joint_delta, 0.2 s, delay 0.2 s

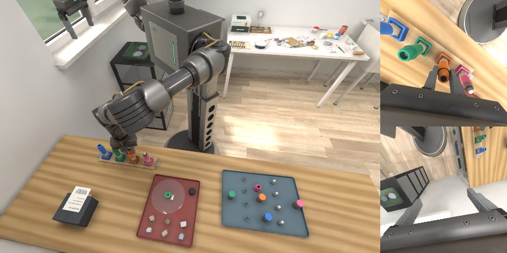R joints 158 25 -121 116 -74 54 -139, 390 -228 1351, 1 -9 -100, 79 61 -5, 110. L joints 93 13 -125 99 -56 -2 -122, 490 130 898, 0 0 -100, -90 45 0, 27. Torso joints 825. Base. Camera 522 675 1646, -39 -50 -78, -78 63 -2

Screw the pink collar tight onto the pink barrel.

L506501502505497503501516 B500500500
